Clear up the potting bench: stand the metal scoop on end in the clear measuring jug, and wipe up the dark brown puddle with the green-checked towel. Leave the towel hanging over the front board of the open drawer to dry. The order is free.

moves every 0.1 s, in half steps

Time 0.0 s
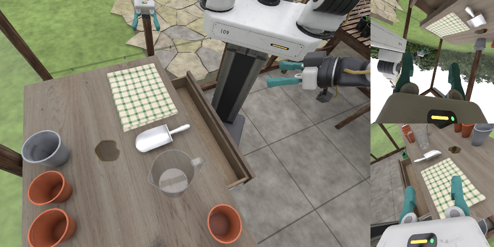C559 R468601414510546412401496487072e497506458 L563582341434555551438498421072e609499370

R503498500 L503498500
L492510500500494497500
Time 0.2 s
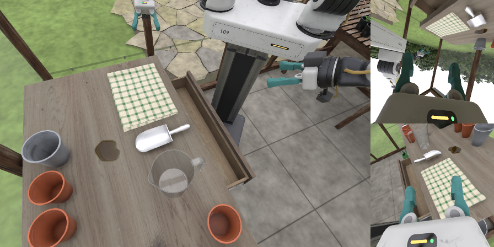C559 R468601414510546412401496487072e497506458 L563582341433555551438498421072e609499370

L476526499500486492494
L458544498501478484500
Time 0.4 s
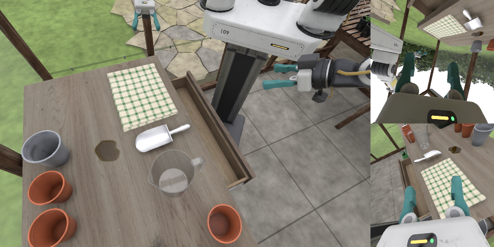C559 R468601414510546412401496487072e497506458 L560586341433557547443501418066e609499369

L448554497501472482496
L440558496501468479500
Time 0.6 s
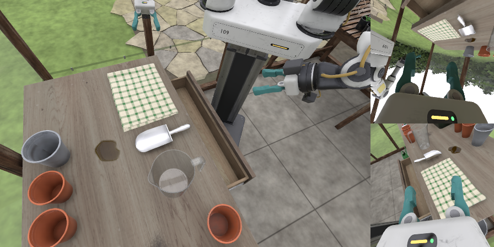C559 R468601414510546412401496487072e497506458 L554591340432561542451505413063e606500368

L440560496500466477497
L440560496500466477500
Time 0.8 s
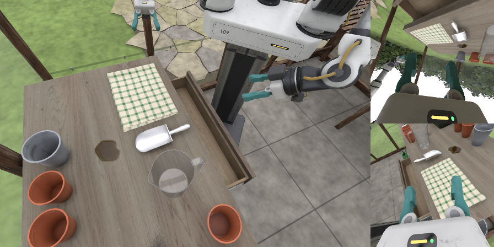C559 R468601414510546412401496487072e497506458 L548597340433566534461509408060e604501367

L442562497500466477496
L440562496498466479500
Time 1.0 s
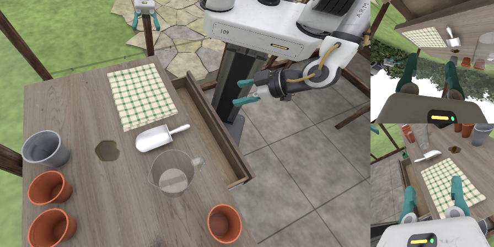C559 R468601414510546412401496487072e497506458 L544602340434570529469511406056e600503366

L440562496497466477497
L440560496497466477500
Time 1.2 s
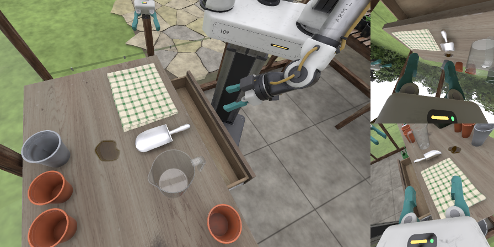C559 R468601414510546412401496487072e497506458 L536609339438576520483513402053e596505365

L442560497498466476500
L439562497498466479500
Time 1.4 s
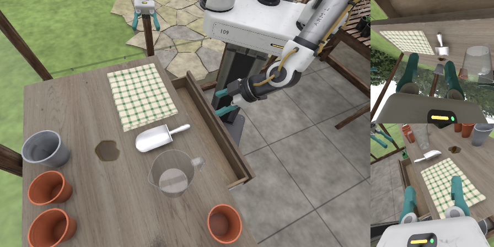C559 R468601414510546412401496487072e497506458 L531614339441579515492513401053e591508364

L439562497497466480500
L438564496495464482500
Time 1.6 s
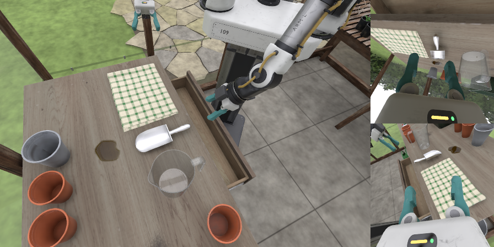C559 R468601414510546412401496487072e497506458 L524622338447584507507513401053e585512364

L436564494494462483497
L435564496495462485500
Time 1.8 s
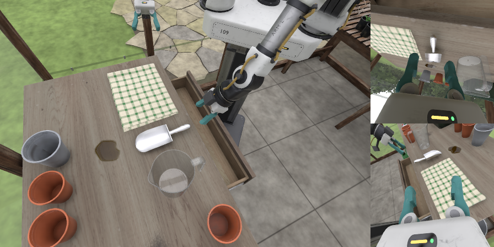C559 R468601414510546412401496487072e497506458 L517629338451587500520511403052e579517365

L436564494494464486500
L442556497494468489500
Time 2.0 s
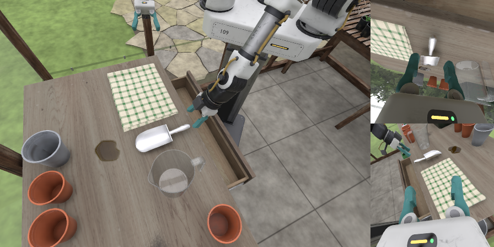C559 R468601414510546412401496487072e497506458 L513633337455589495529509405050e571522367

L455544498494474492500
L470526499496482496500
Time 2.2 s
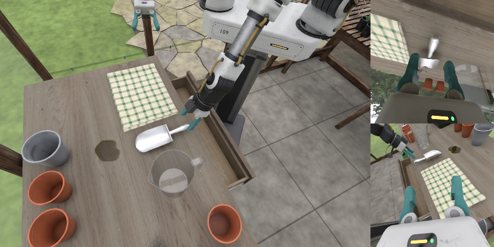C559 R468601414510546412401496487072e497506458 L507639337459591489539506408050e565528372

L487510499
hold
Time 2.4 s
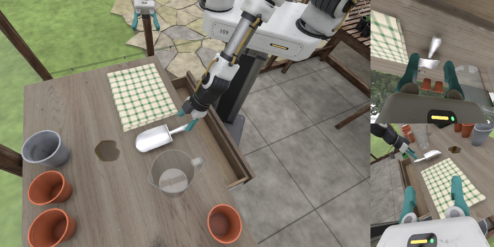C559 R468601414510546412401496487072e497506458 L506640337460591487541505409050e562530374

hold
hold
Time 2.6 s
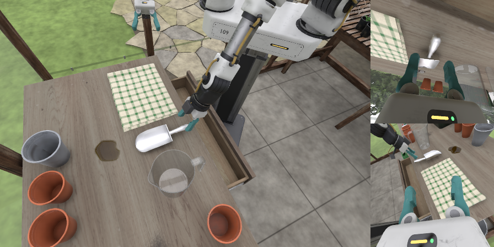C559 R468601414510546412401496487072e497506458 L506640337459591487541505409050e562530374

hold
hold
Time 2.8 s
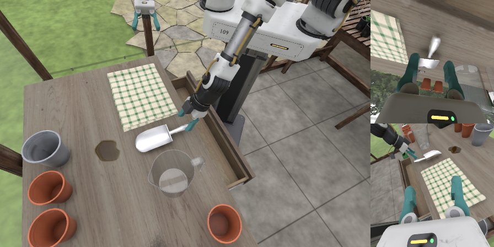C559 R468601414510546412401496487072e497506458 L506640337459590487541505409050e562530374

L504498501
hold
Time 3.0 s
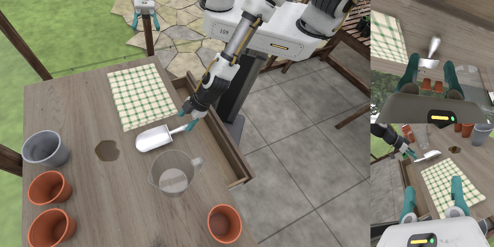C559 R468601414510546412401496487072e497506458 L506640337460591487541505409050e562530374

L504496501
hold
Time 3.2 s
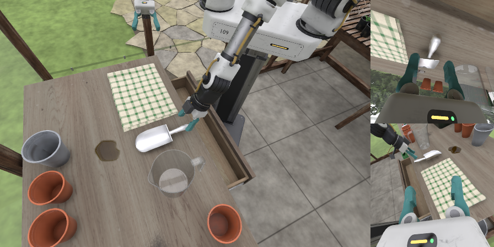C559 R468601414510546412401496487072e497506458 L506640337459590487541505409050e562530374

hold
hold
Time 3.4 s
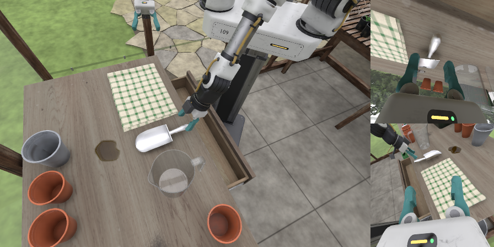C559 R468601414510546412401496487072e497506458 L506640337460590487541505409050e562530374

L496520499
L487542496499500501496
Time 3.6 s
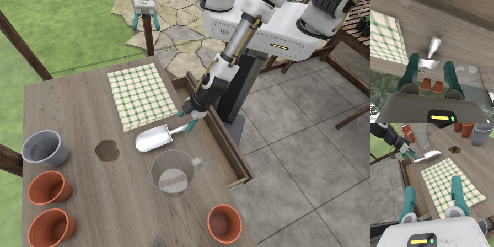C559 R468601414510546412401496487072e497506458 L505642337460591487541505409050e562530374

L483556495499500504500
L481554493499500504494
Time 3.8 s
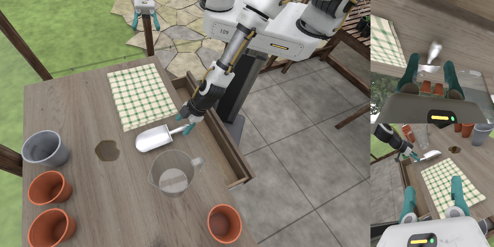C559 R468601414510546412401496487072e497506458 L503648336458590487541505409050e561536372

L483552495499500504500
L484544496499500504500
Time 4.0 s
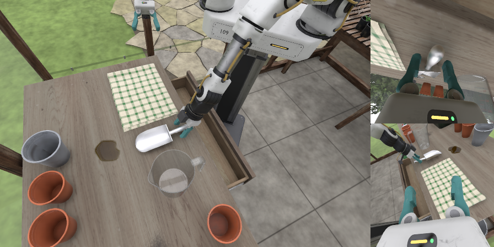C559 R468601414510546412401496487072e497506458 L501653335458590486541505409044e560541370

R503498503 L491528497
hold
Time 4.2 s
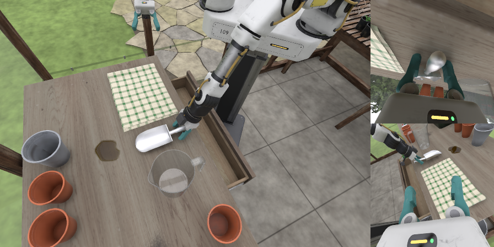C559 R468601414510546412401496487072e497506458 L500655335457589486541505409044e560545368

L501500501
L501498501499500501460
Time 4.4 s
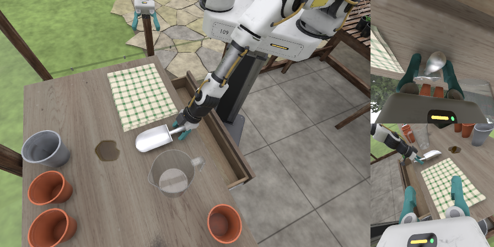C559 R468601414510546412401496487072e497506458 L500655335457589486541505409039e560545368

L501498501500500500460
L503498500500500500470
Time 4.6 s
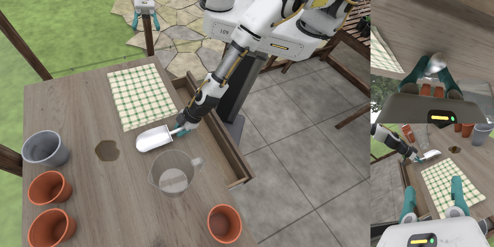C559 R468601414510546412401496487072e497506458 L500656335457589486541505409013e560545368

hold
hold
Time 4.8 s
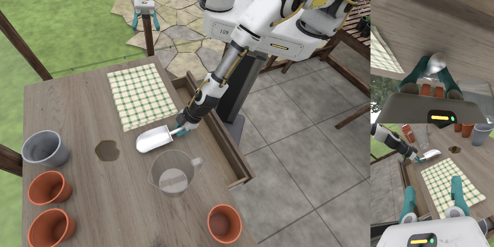C559 R468601414510546412401496487072e497506458 L500656335457589486541505409011e560545368

hold
hold
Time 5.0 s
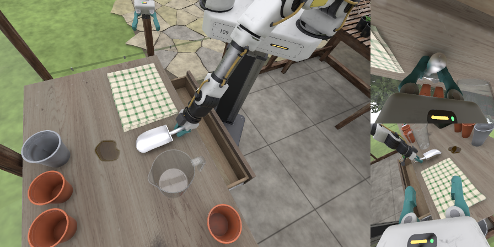C559 R468601414510546412401496487072e497506458 L500656335457589486541505409011e560545368

hold
hold
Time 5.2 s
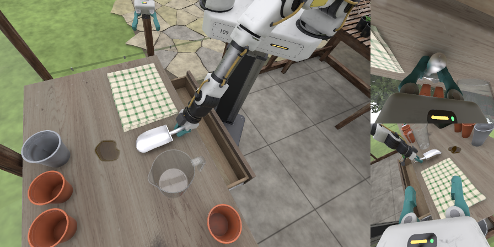C559 R468601414510546412401496487072e497506458 L500656335457589486541505409011e560545368

L501466501
L503432500499504499500
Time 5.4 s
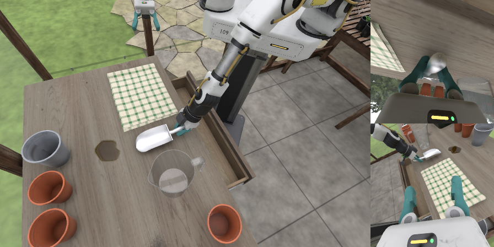C559 R468601414510546412401496487072e497506458 L500654335457589486541505409011e560544369

L503410494493512493500
L504408490487520485500
